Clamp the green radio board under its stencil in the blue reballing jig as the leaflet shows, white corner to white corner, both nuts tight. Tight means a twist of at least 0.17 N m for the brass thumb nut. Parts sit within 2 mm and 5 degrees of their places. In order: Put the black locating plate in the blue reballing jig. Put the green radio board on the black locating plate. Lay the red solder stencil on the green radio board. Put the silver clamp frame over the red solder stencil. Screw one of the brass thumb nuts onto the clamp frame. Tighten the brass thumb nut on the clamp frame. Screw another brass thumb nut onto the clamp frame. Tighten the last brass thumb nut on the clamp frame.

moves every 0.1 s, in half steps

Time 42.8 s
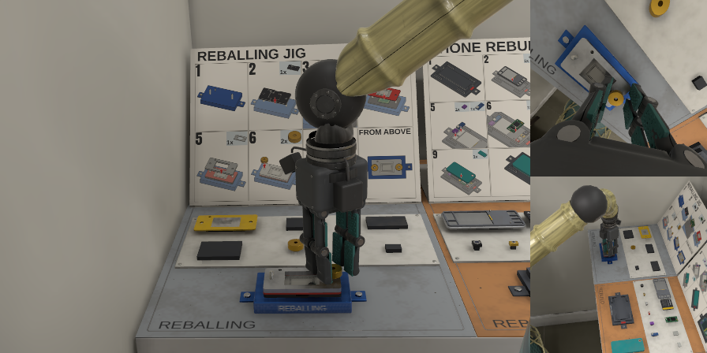C522 R516609446500600499589501545030e610481414

R480500527
R482500501
R496500474
R513500457
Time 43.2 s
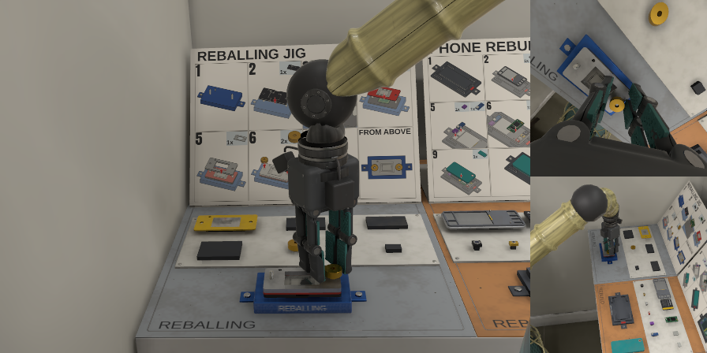C522 R515609445500600500589500545029e607482414

R520500446e515478483
R521498450e519482487
R520498473
R518498499
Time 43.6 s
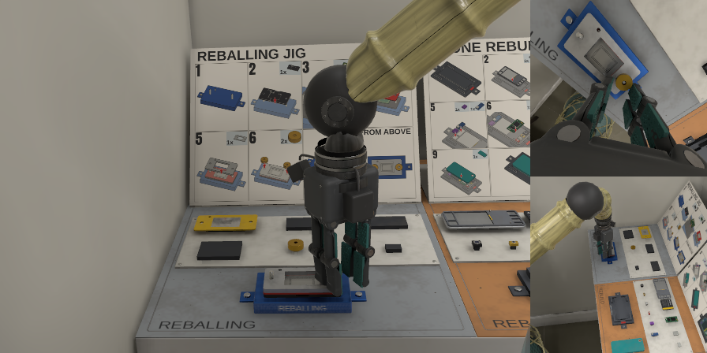C522 R520609437500600501589500545028e610478411

R504500526
R487500543
R480500554
R477500550e485524517
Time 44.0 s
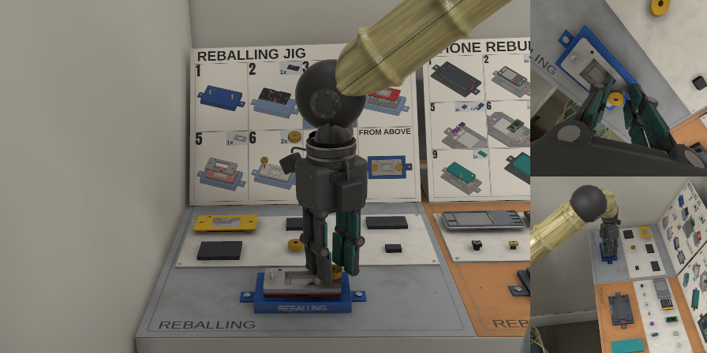C522 R516609446500600499589501545030e610481414

R480500527
R482500501
R496500474
R513500457
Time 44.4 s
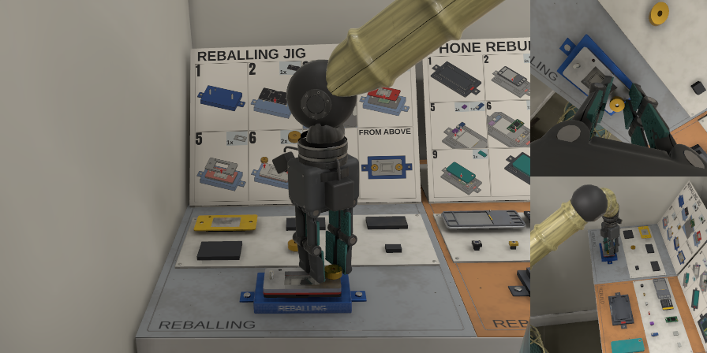C522 R515609445500600500589500545029e607482414

R520500446e515478485
R521498450
R520498473
R518498499
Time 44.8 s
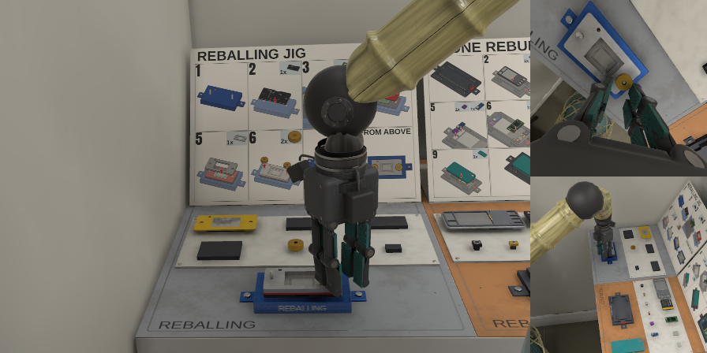C522 R520609437500600501589500545028e610477411

R504500526
R487502543
R480502554e487528519
R479502550e487526519
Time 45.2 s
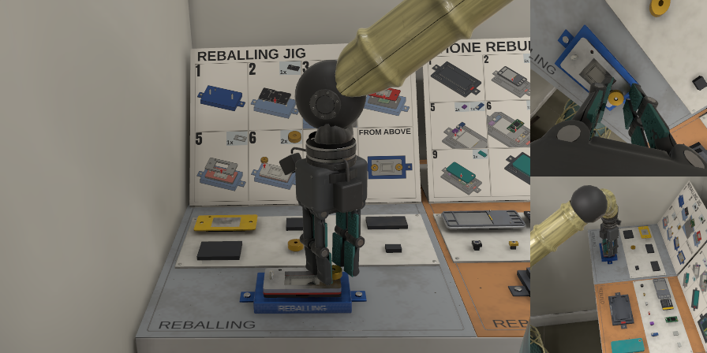C522 R516609446500600499589501545030e610481414

R480500529
R482500503
R496500474
R513500455
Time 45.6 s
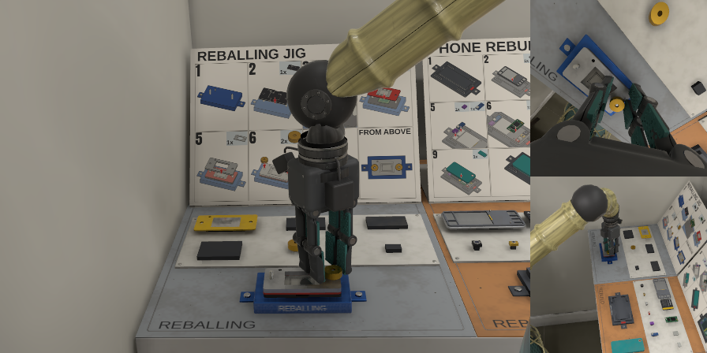C522 R515610445500600500589500545029e607482414

R520500446e515478483
R521498450e517482485
R520498471e520490493
R518498497
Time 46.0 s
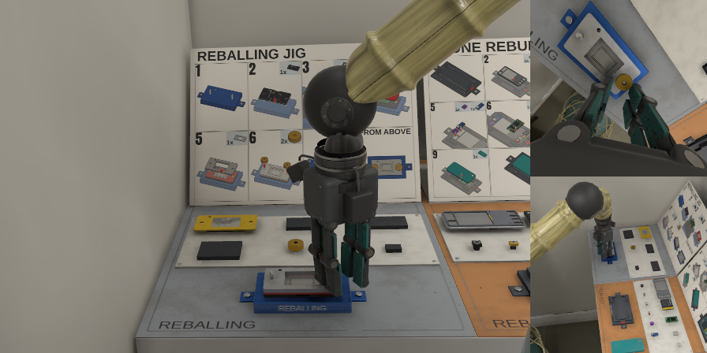C522 R520609437500600501589500545028e610478411

R502500526
R485502537
R482502529
R491502511
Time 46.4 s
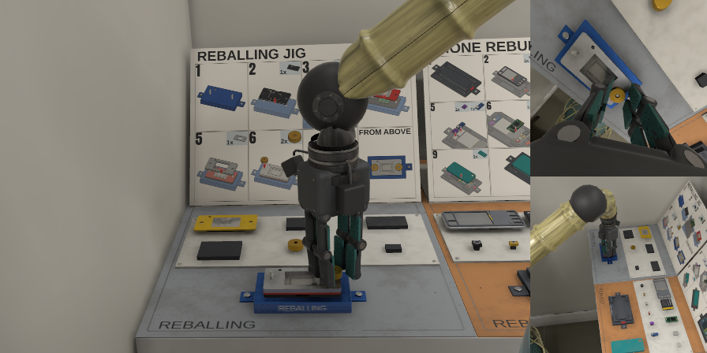C522 R517610443500600499589500545028e610481413

R496500498
R498498498
hold
hold
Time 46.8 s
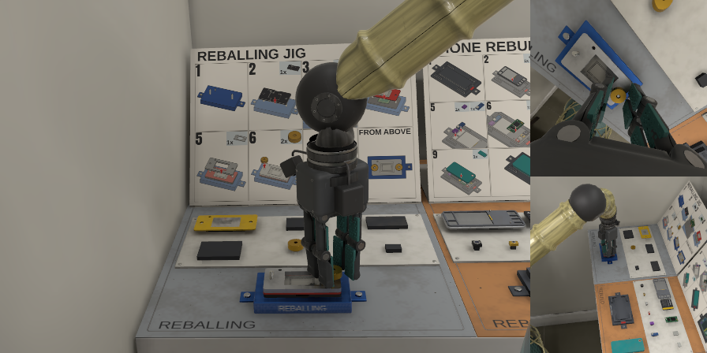C522 R517610443500600500589500545028e609480413

R500498500500524500486
R500500500500546500500e481482485
R498500498500554500500
R500500500500554500500e475478480
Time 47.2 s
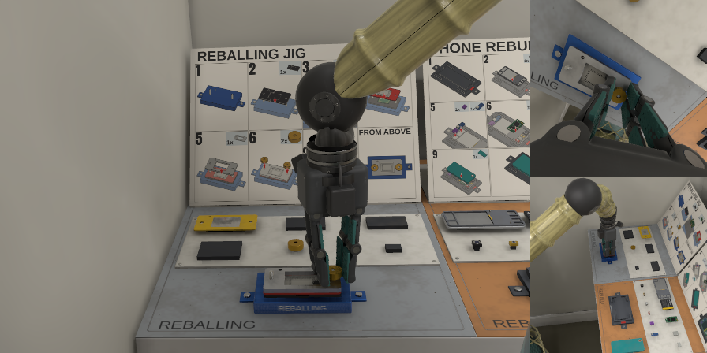C522 R517610443500600500599500514022e605477410

R500500500502554500500
R500500500500486500500
hold
hold
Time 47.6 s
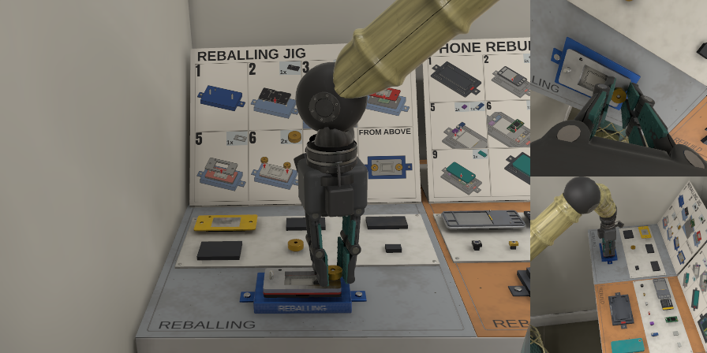C522 R517610443500600500599500514022e604476409

hold
hold
R500500500500522500500e491492493
R500500500500546500500
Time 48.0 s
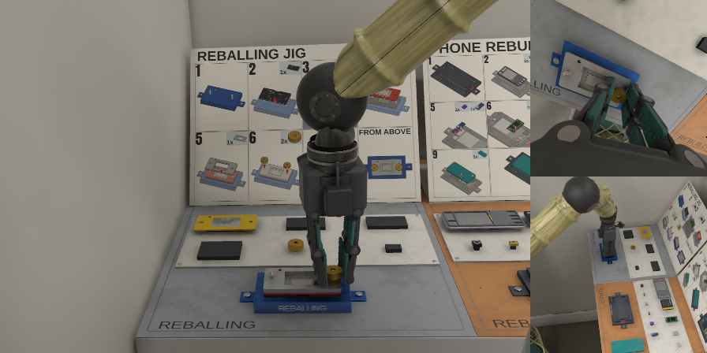C522 R517610443499600499600501503022e604476409

R500500500500554500500e470478478
R500500500502552498500e470478478
R500500500502534498490
hold
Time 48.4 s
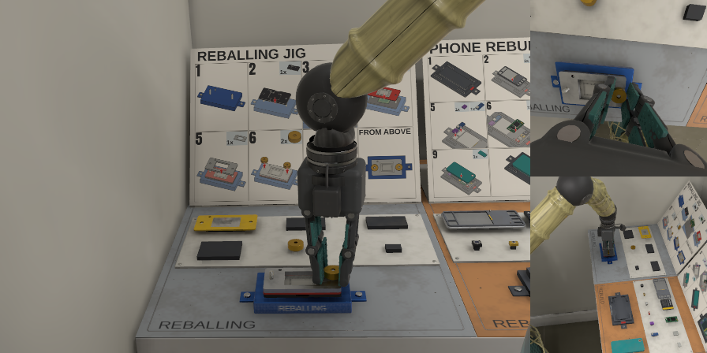C522 R517610443500600500596500474022e599472405

hold
hold
hold
R500500500500524500500
R500500500500548500500
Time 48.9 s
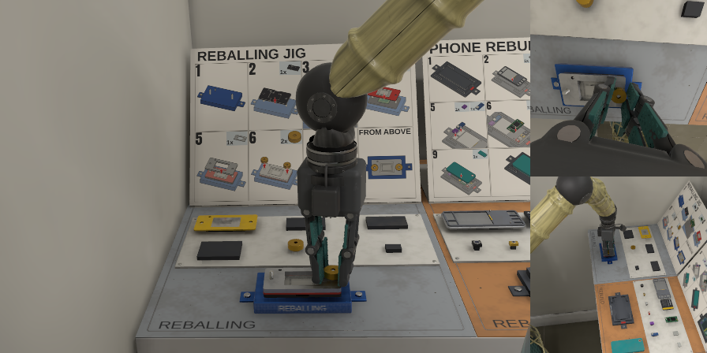C522 R517610443500600500594500467022e597471404

R500500500500556500500
R500500500500552500500e470484478
R500498500500532500500
hold
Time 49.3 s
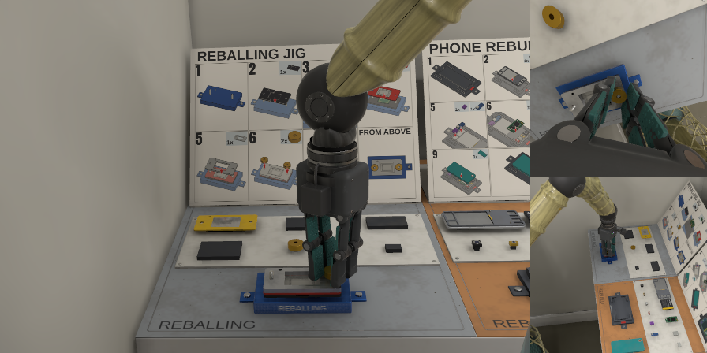C522 R517610443499600499578500437022e592468400

hold
hold
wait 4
R500496500500454500510
R500496500500408500508e555532540
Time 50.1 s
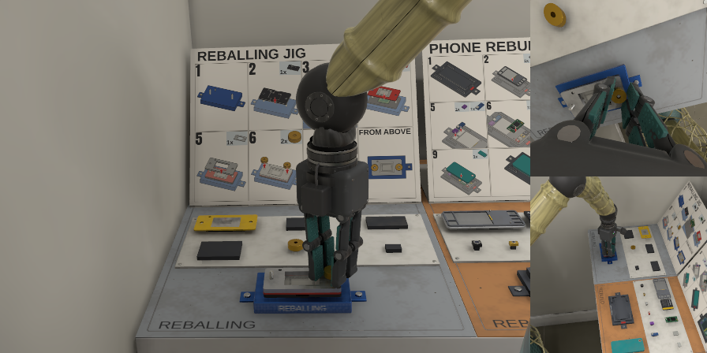C522 R517610443499600499580500440022e594469401

R500498500500392500500e564542550
R500500500500390500500
R498500498500392500500e555548544
R498500498500392500500
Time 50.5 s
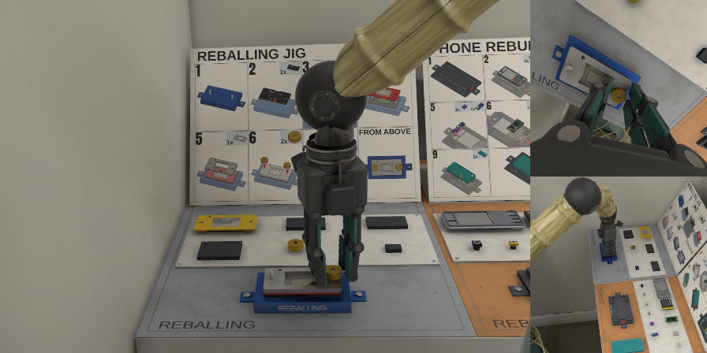C522 R517609443500600500596500528030e607478411

R500500500500390500500e549550539
R500500498500392500500
R500500498500392500500e540550531
R500500500498390500500
